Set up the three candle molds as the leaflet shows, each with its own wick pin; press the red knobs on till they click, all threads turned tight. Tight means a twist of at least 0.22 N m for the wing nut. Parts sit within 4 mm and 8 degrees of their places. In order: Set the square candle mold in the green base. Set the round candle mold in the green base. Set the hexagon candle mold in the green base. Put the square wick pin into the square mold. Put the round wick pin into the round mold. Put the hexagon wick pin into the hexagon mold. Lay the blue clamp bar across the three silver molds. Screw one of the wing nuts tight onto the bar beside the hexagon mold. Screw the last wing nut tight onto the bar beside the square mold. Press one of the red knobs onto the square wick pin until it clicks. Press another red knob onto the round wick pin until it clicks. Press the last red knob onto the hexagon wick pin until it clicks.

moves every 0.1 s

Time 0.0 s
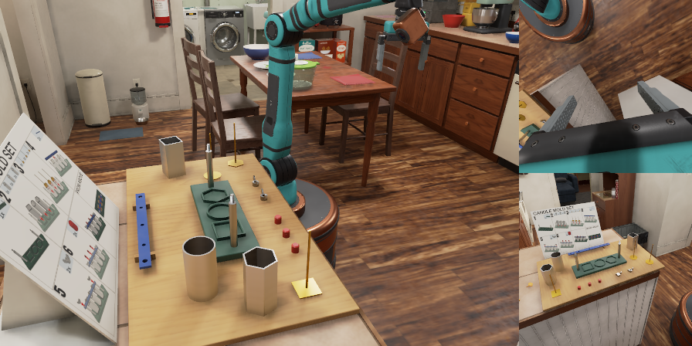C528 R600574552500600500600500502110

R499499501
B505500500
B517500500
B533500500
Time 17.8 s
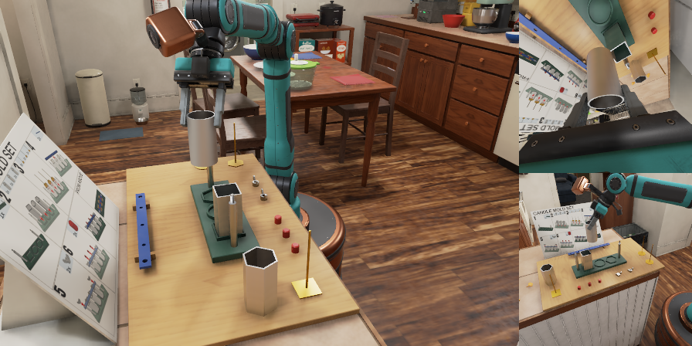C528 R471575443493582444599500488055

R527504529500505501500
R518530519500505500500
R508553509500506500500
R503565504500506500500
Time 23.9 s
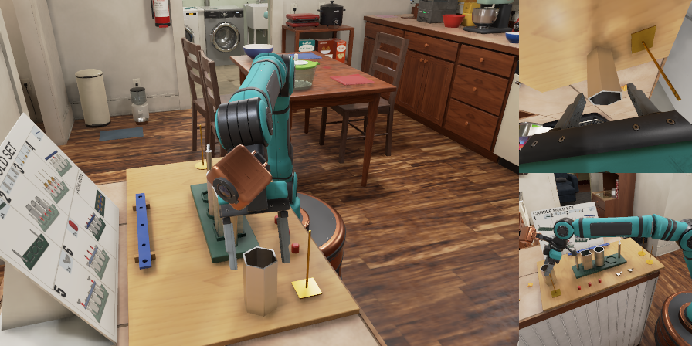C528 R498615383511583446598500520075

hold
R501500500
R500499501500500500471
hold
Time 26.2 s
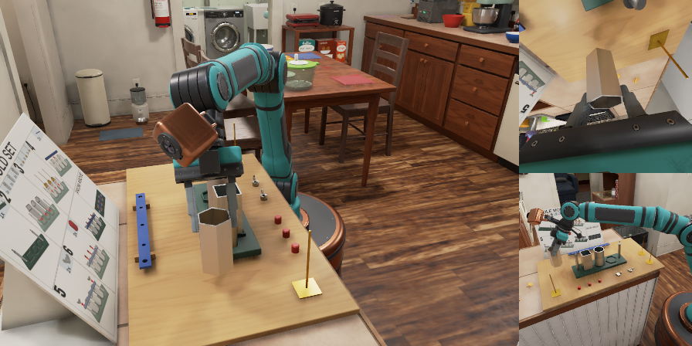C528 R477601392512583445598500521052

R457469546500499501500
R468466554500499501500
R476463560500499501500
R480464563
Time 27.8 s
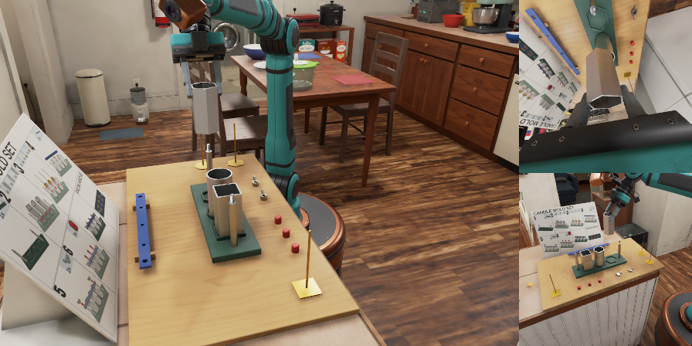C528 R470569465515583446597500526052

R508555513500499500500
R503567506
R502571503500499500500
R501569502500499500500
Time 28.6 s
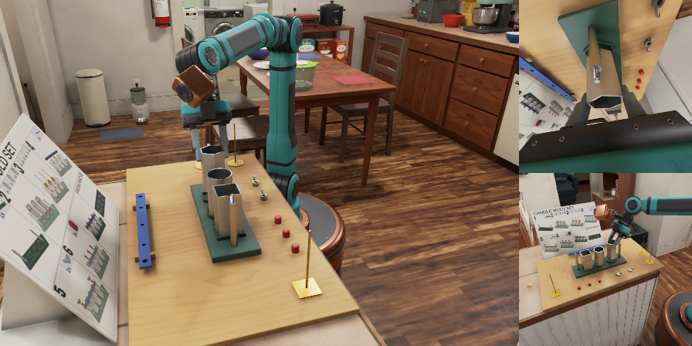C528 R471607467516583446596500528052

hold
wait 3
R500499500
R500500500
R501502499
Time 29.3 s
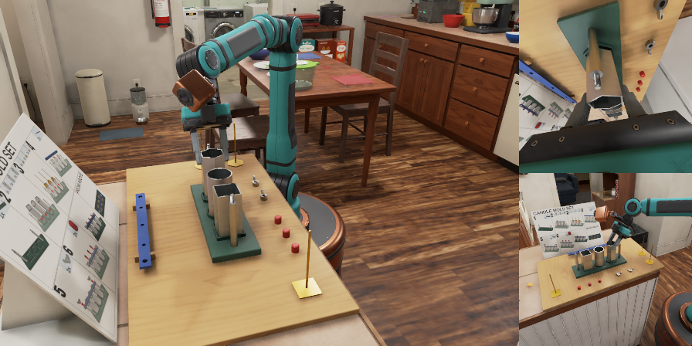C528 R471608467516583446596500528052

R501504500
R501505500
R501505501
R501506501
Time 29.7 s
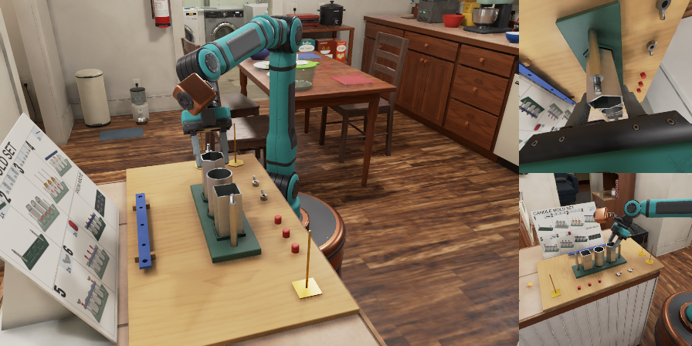C528 R471610467516583446596500528052

R501506501
R501505501
hold
hold
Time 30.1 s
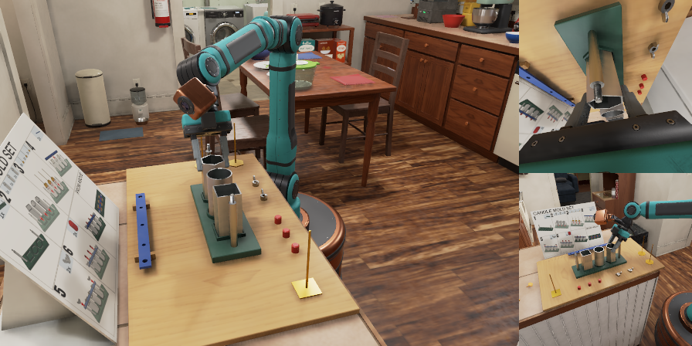C528 R471612467516583446596500528052

hold
R500499501500499500500
R500499501500499500512
R500500501
hold
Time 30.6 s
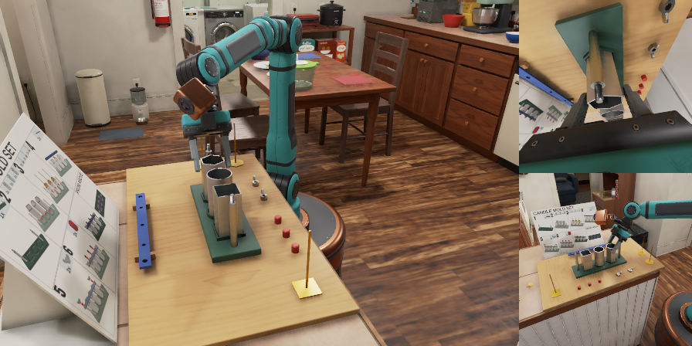C528 R471612467516583447596500528064

R501499501
hold
R501495501
R501491501
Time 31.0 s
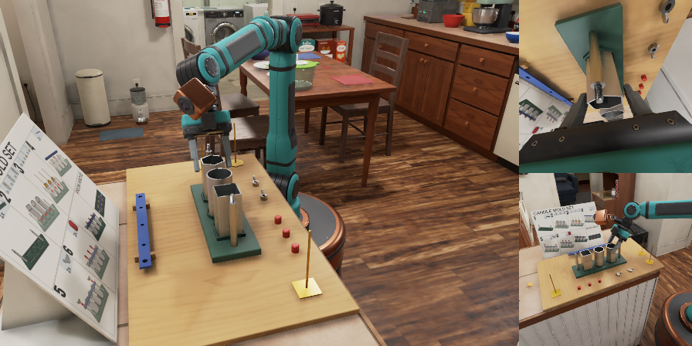C528 R471612467516583447596500528064

R501480501500501500500
R501468500500501500496
R506461493500503500500
R512460483500504500492
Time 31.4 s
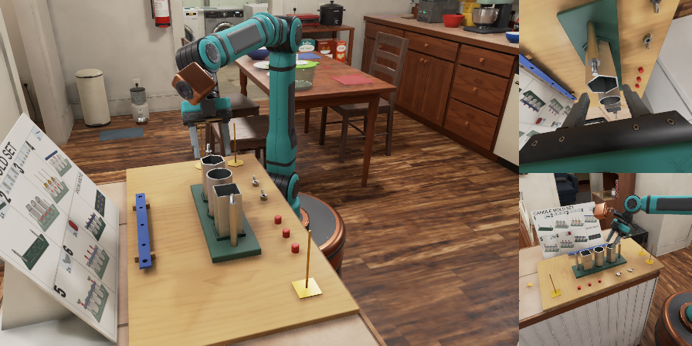C528 R472602466515583446596500527052

R522469468500506501500
R531480454499507500492
R538489445499507500500
R541493441499507500493
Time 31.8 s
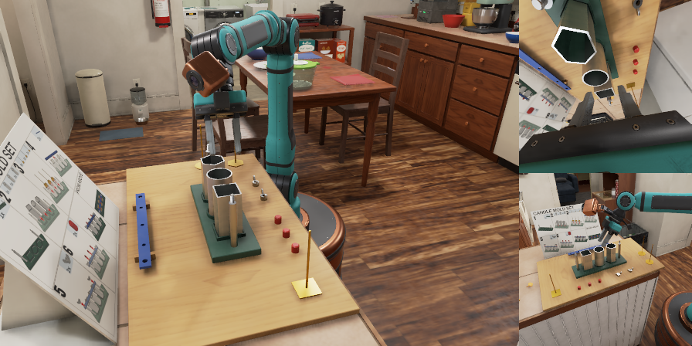C528 R481596451511583446598500519037

R541495440499508500500
R542495439499508500497
R542495439499508500500
R542495439499507500500
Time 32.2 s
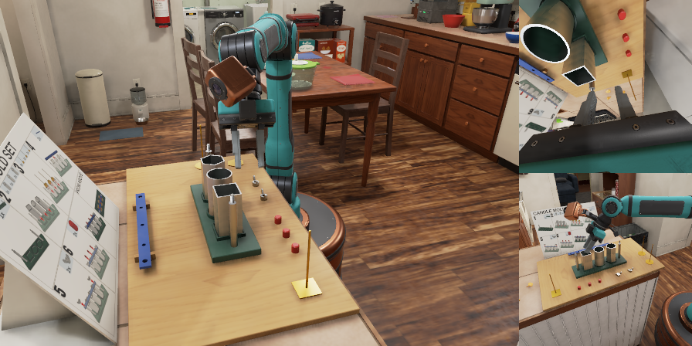C528 R495595431506583445599500510034

R542495439499507500500
R542495439498507500497
R542495439498507500500
R541496440498508500500
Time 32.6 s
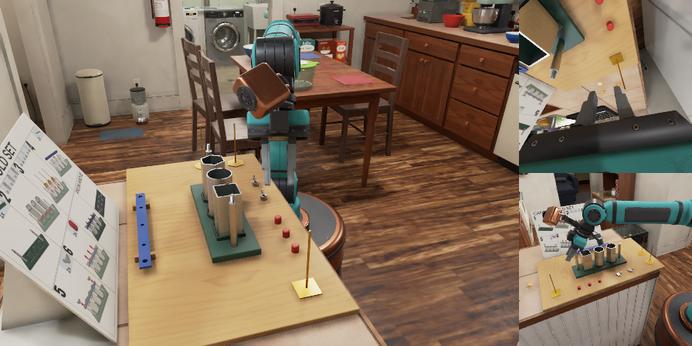C528 R509594411501583444600500502031

R538501445499507500500
R533509452499507500500
R523515466499506500500
R513518480499505500500
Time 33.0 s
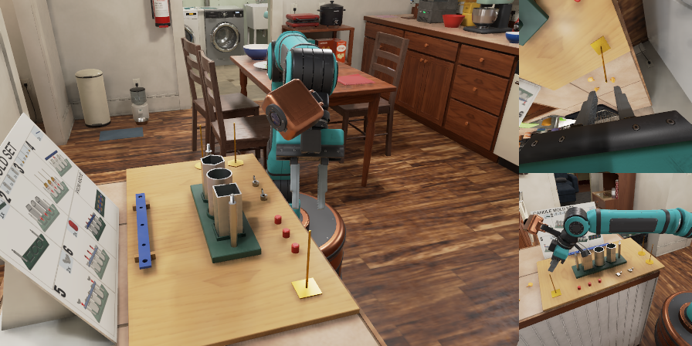C528 R519597396496582444600500494031

R506515492
hold
hold
hold
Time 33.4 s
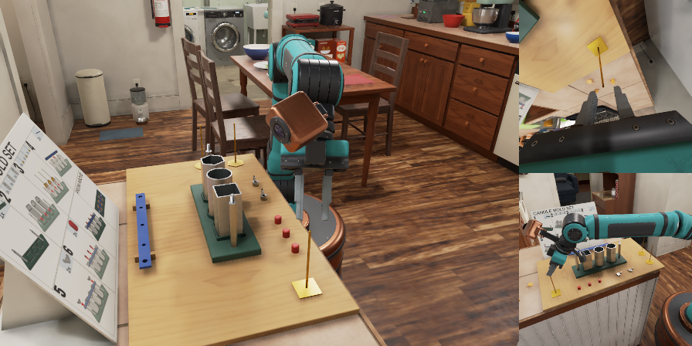C528 R520600394495582443600500493031

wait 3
R499499501
hold
R499499501
hold
hold
R499503499
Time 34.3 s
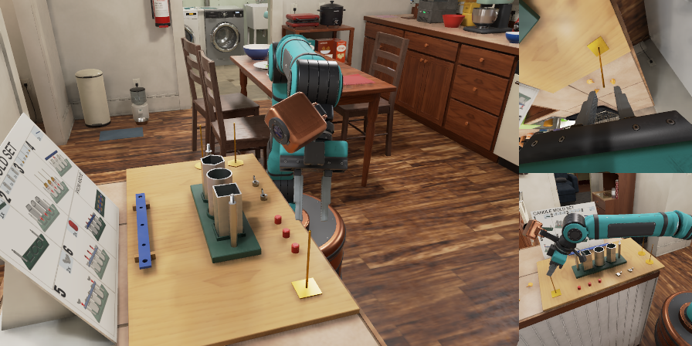C528 R519600394495582443600500493031

R498508497500501500500
R498515494
R498519492
R499519493
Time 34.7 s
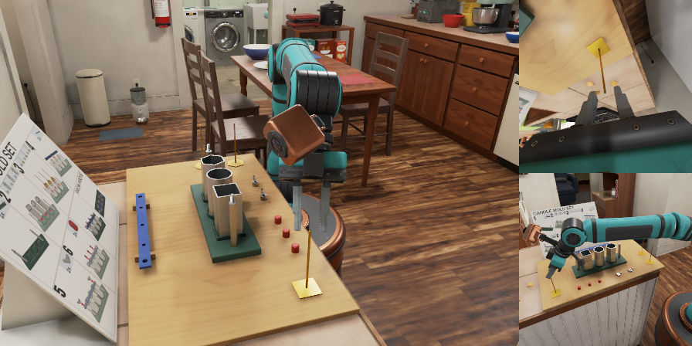C528 R519605392495582443600500492031

R499515494
R499509497
hold
hold
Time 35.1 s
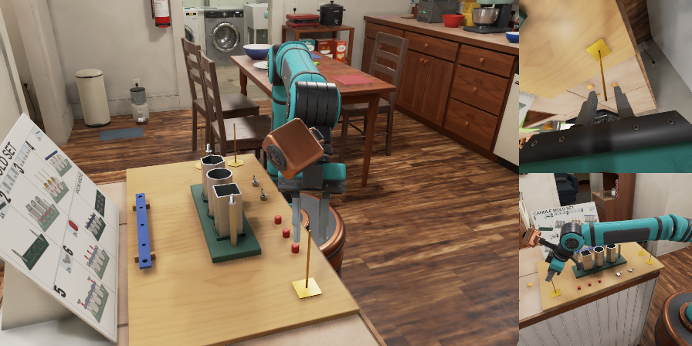C528 R519609391495582443600500492031

R500499501500500500469
hold
hold
hold
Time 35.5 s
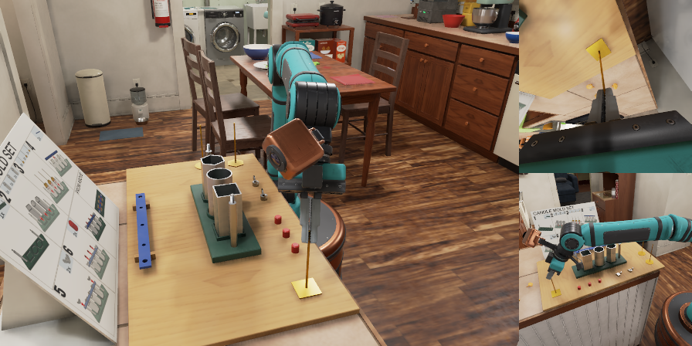C528 R519609391495582443600500492003

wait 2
R500495501
R500489502
R498477503
R496465506
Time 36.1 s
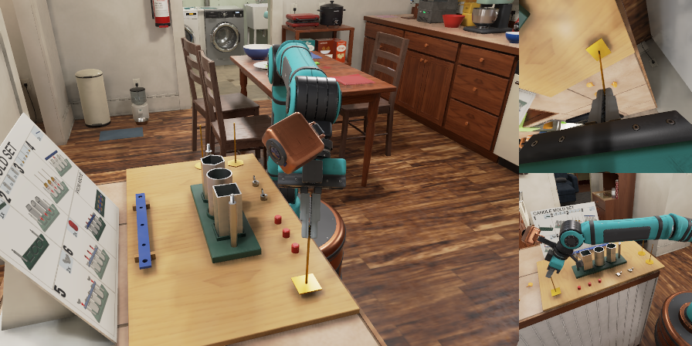C528 R518605391495582443600500492003

R488454514
R481450523
R473448531
R468449535
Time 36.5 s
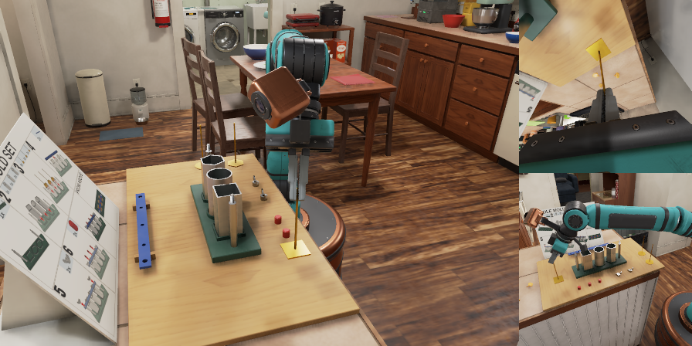C528 R512590398495582443600500492003

R466451538
R465454539
R463457542
R461461544
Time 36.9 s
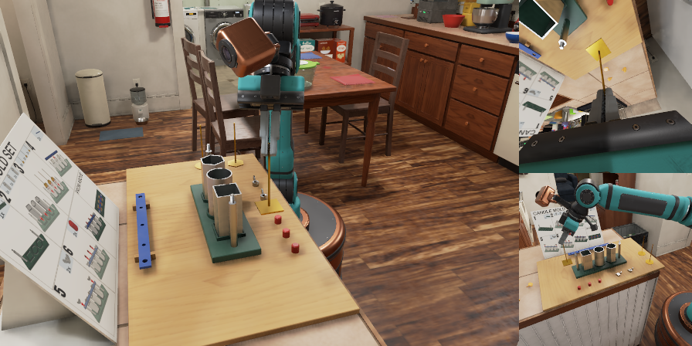C528 R500575410495582443600500492003

R459467546
R458472547
R460481545
R465492540
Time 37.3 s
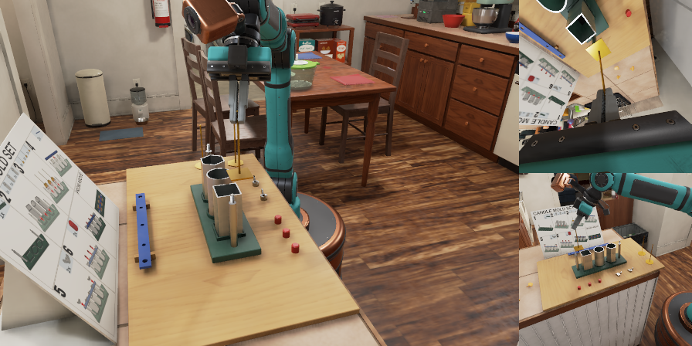C528 R487567425495582443600500492003

R475511530
R485526519
R493531509
R498525504
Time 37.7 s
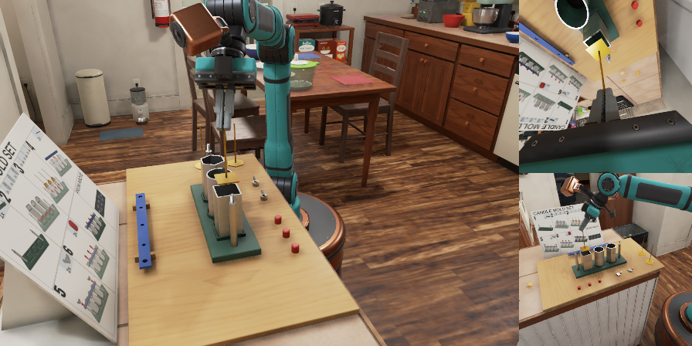C528 R481575430495582443600500492003

R500514503
hold
hold
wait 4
R502498501
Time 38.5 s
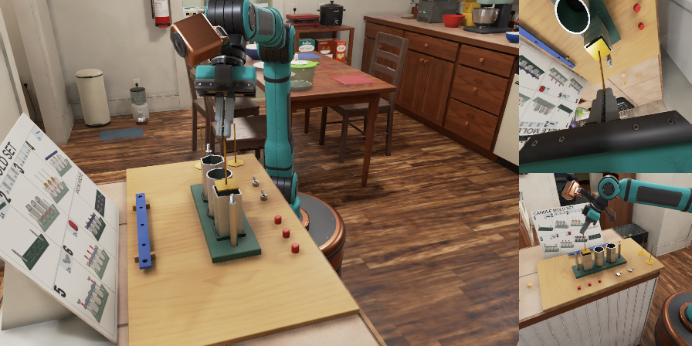C528 R481578431495582443600500492003

hold
hold
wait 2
R501500501
R500501500
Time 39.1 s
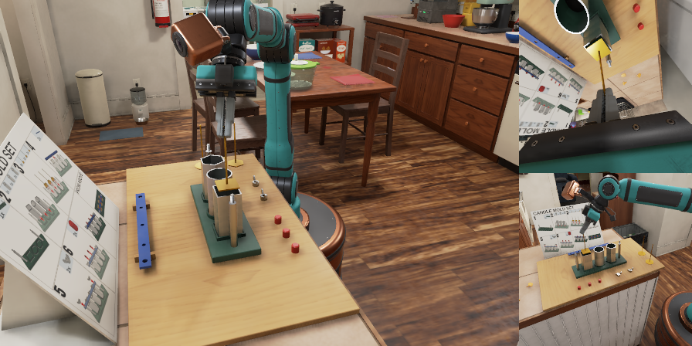C528 R481577431495582443600500492003

R500503500
R500505500
R501509500
R501514501
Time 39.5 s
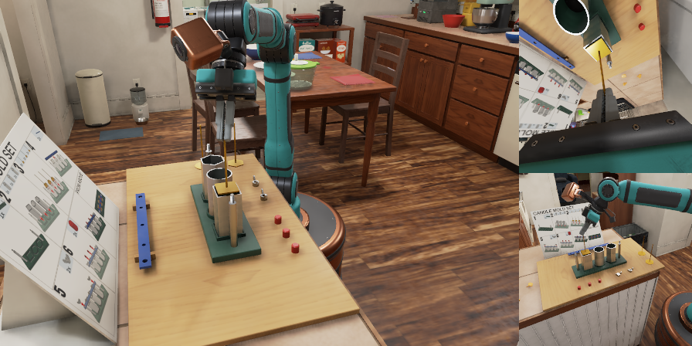C528 R481579430495582443600500492003

R501524501
R500534501
R500542501
R501545501
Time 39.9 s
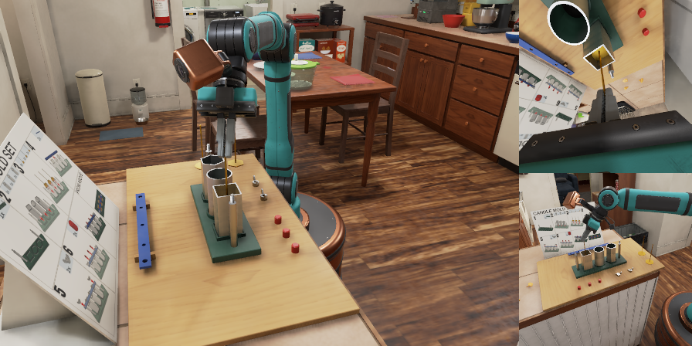C528 R481590430495582443600500492003

R501542502
R501536502
R501526502
R501516501
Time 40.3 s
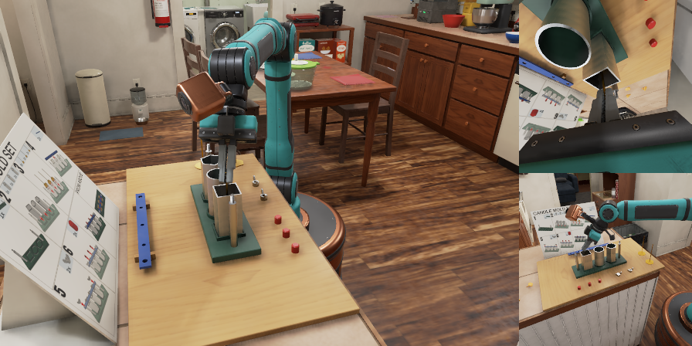C528 R481602430495582443600500492003

R501508501
hold
hold
R500499501500500500515
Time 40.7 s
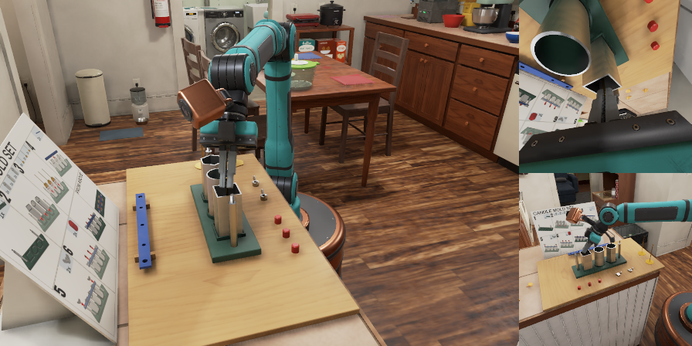C528 R481605430495582443600500492003

hold
R500499501
hold
R501498501
R501494501
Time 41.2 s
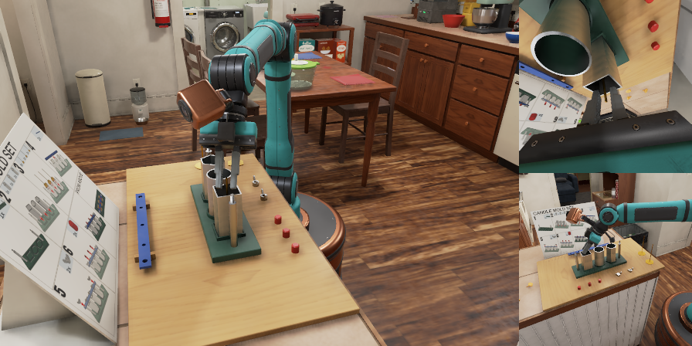C528 R481605430495582443600500492018

R501487501
R500475502500501500500
R499464505500502500503
R497461517501504500500
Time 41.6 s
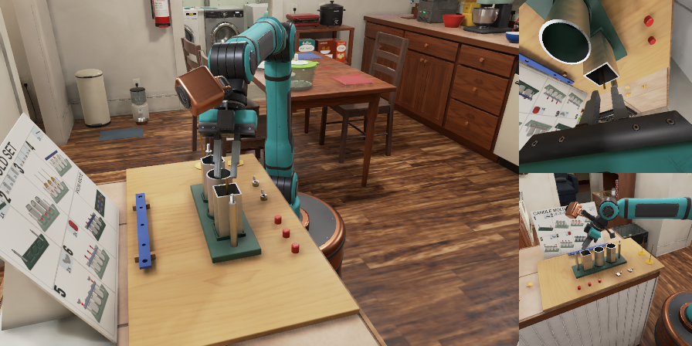C528 R481597431494582443600500490021

R493463531501505500500
R489474548502507500500
R486483561502507500505
R484491570502508500500
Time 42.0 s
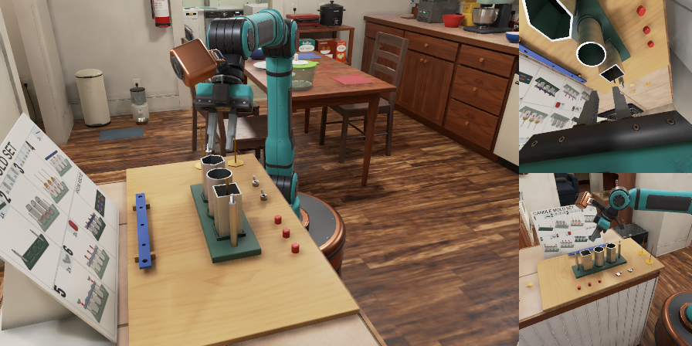C528 R477589446491583446599500483026

R483494573502508500500
R483496574502508500500
R483497574502508499503
R483502574503508499500
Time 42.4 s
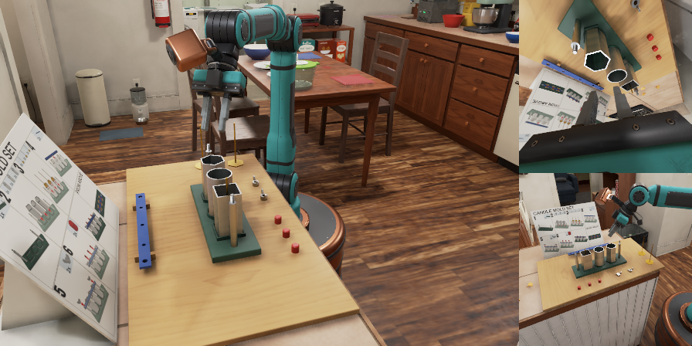C528 R471588469487584448597500475029

R483506573503508499500
R483512572503508500500
R484515572502508500500
R484517572502508500500
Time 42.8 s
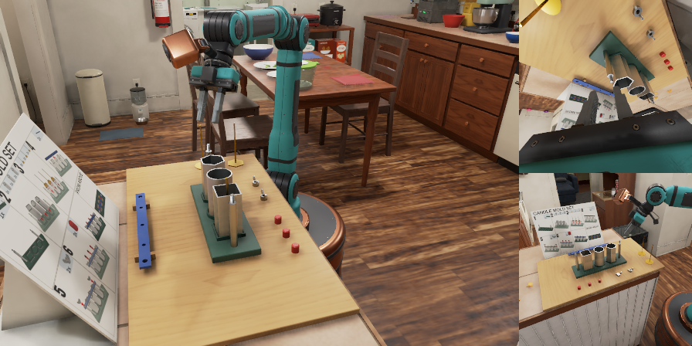C528 R465592493483585451594499466029

R483518572502508500500
R484518570503507500500
R485517566503507499500
R488514554502506499500
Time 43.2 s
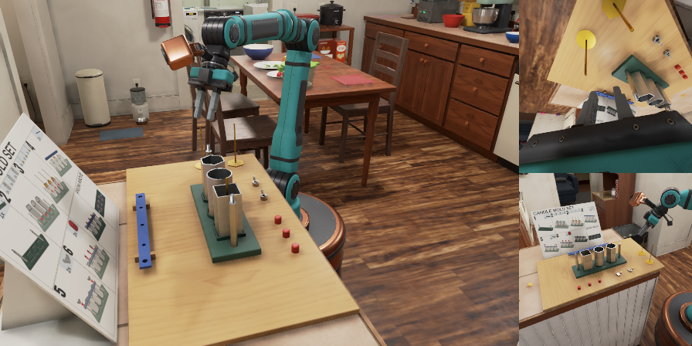C528 R460598515480587454591499459029

R491510539
R495505523501503500500
R497502511
hold
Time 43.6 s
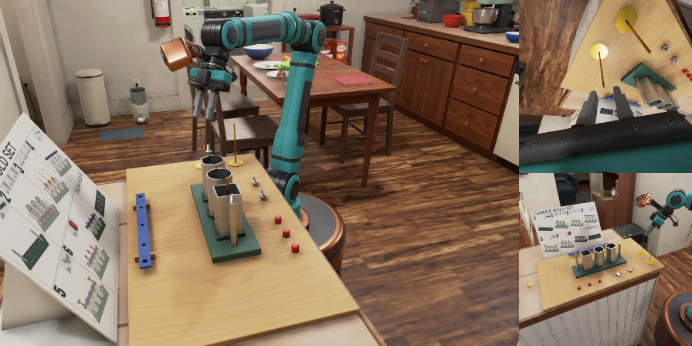C528 R458600522479587456590499456029

hold
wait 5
R499499501
hold
hold
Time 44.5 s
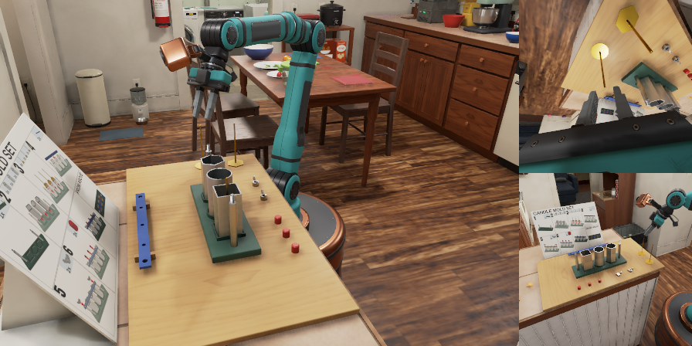C528 R458600522478587456590500455029

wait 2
R500502500
R499506498500499500500
R498511496
R497515495
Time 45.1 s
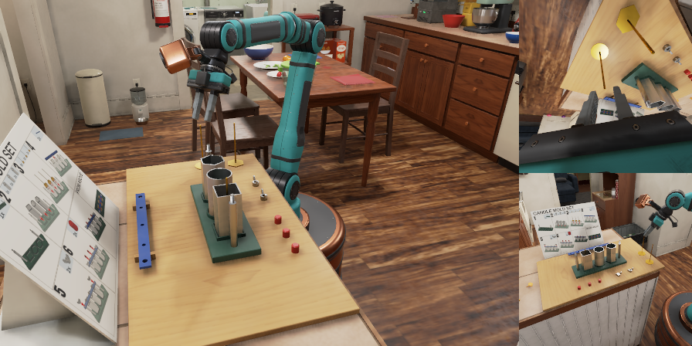C528 R458602521479587456590500456029

R497517495
R497517496
R497514497
R498511498
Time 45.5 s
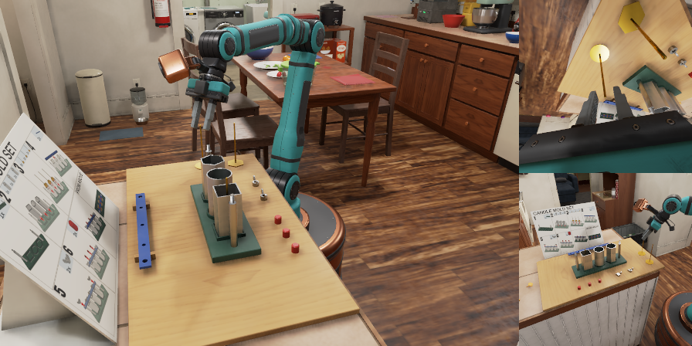C528 R457607520479587456590500456029

hold
R500502500500500501500
R500500501
R500499501500500500471
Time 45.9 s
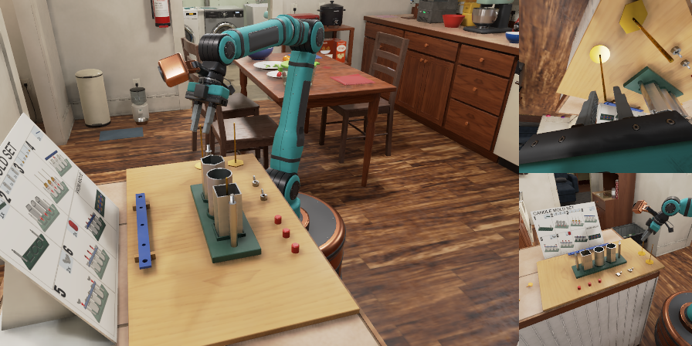C528 R456609519478587456590500456029

hold
R500499501
hold
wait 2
R500496501
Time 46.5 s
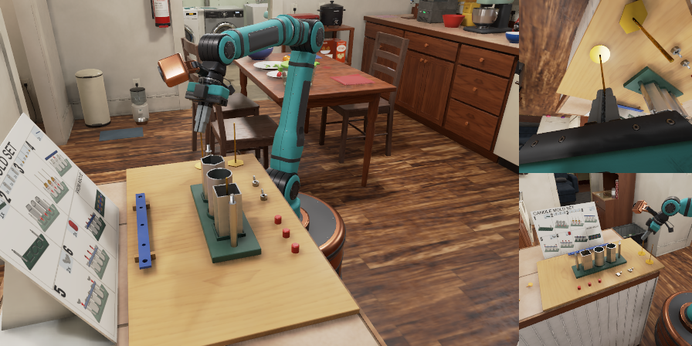C528 R456609519479587456590500456003

R500490501
R500477501500499500500
R501463501
R501448501500497500500
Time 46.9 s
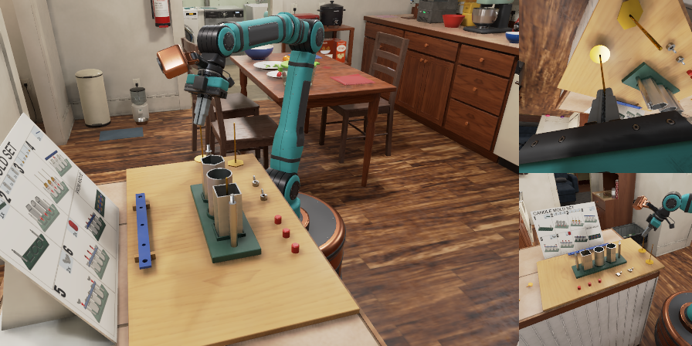C528 R456602519479587456590500457003

R501440500500497500500
R503439493500496500500
R505443483500496501500
R509454468500496500500
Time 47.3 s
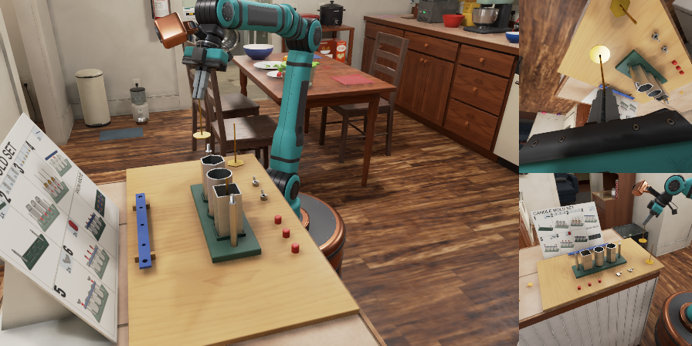C528 R457583516481587456592501461003

R512463455500496500500
R515470445499496500500
R517474440499496500500
R518476439499496500500
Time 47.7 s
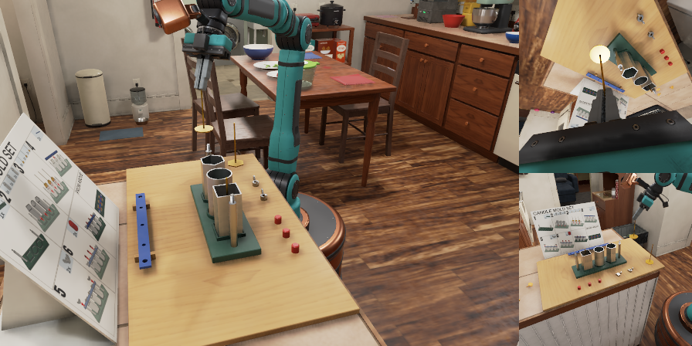C528 R462573498482587455594501465003

R518478438499496500500
R518483437499496500500
R518489436499495500500
R518495435
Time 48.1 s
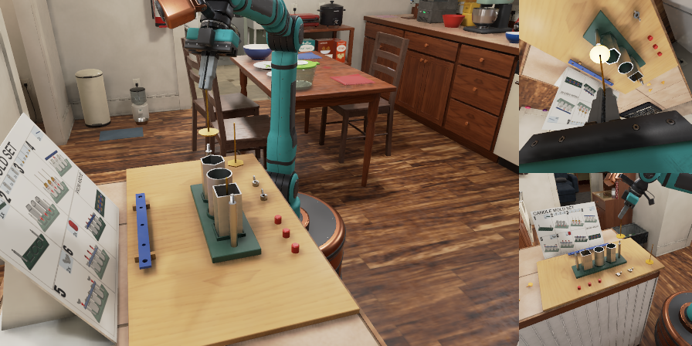C528 R468568477484587454595501469003

R519499435499496499500
R519502436499496499500
R518505440499495500500
R514513451500496500500
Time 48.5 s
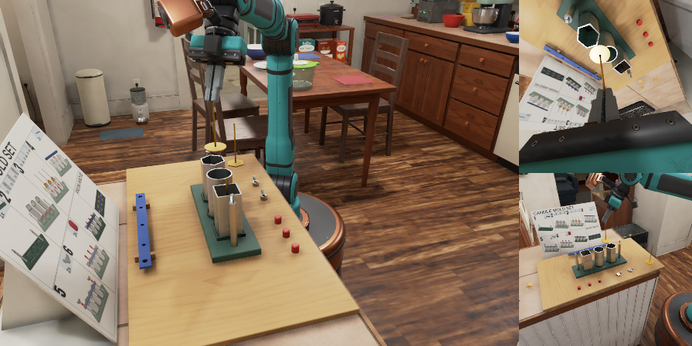C528 R474569457487587453596501474003

R511521464500496500500
R506523480
R504520491
R502512498
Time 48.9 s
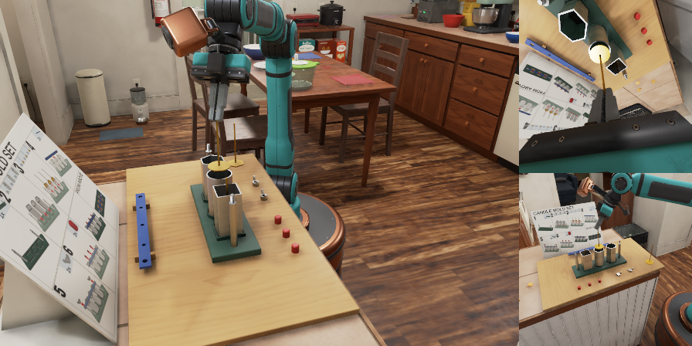C528 R476577449488587453597500476003

hold
hold
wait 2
R501500501
R500501501
